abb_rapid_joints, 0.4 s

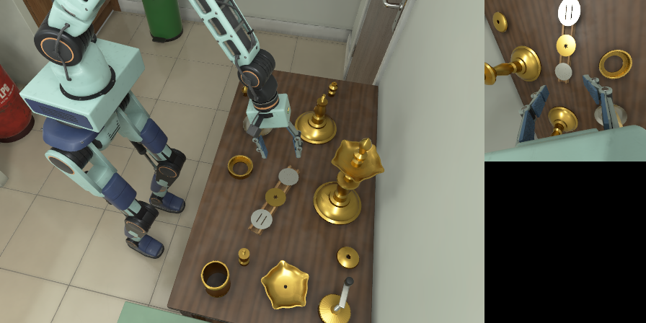R joints -15 37 -13 108 14 19 74, 580 34 116, 29 -2 -96, -95 -16 -28, 84. Torso joints 406. Base. Camera 676 -526 932, -19 51 -84, 94 34 -1
MoveAbsJ [-15.1,37.1,-12.7,108.2,14.1,19.4,74.0], vmax, fine, tool0;
g_MoveTo 83.8;
Set_torso [405.5];
Set_base [0.0,0.0,0.0];

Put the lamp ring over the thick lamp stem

MoveAbsJ [5.7,40.2,-0.3,106.4,5.4,10.1,47.1], vmax, fine, tool0;
Set_base [0.0,0.1,0.0];
